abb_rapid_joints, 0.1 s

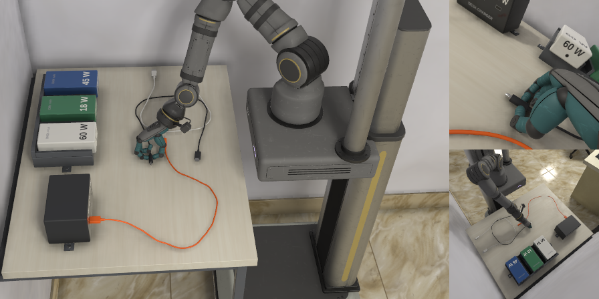R joints 47 54 33 126 -16 -21 -11, 446 13 -3, -1 29 -96, 100 3 0, 3, tips 15 27 90, 15 48 91, 5 37 61. Torso joints 575. Base. Camera 413 1276 1281, -10 -71 -70, -99 9 5
MoveAbsJ [46.8,53.6,33.2,126.3,-16.2,-21.0,-11.3], vmax, fine, tool0;
g_MoveTo 2.7;
Set_thumb [14.5,26.9,90.0];
Set_index [15.4,47.8,91.4];
Set_middle [5.3,36.6,61.3];
Set_torso [574.6];
Set_base [0.0,0.0,0.0];

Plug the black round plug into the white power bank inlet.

MoveAbsJ [46.9,53.4,33.2,126.4,-16.2,-21.0,-11.2], vmax, fine, tool0;
g_MoveTo 0.0;
Set_thumb [15.5,32.4,88.0];
Set_index [16.3,42.8,89.1];
Set_middle [5.3,36.6,58.5];
